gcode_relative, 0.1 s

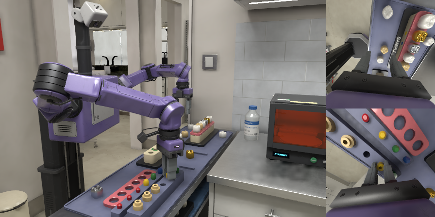R 506 -271 57, 0 0 -100, -67 74 0, 21. L 428 289 138, 0 0 -100, 98 -18 0, 55. Base. Camera 716 -1052 445, -28 94 -21, 96 28 -1

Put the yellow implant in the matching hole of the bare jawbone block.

T1 G91 G1 X-0.3 Y0.8 Z10.9 A0.0 B0.0 C0.0 S0.0
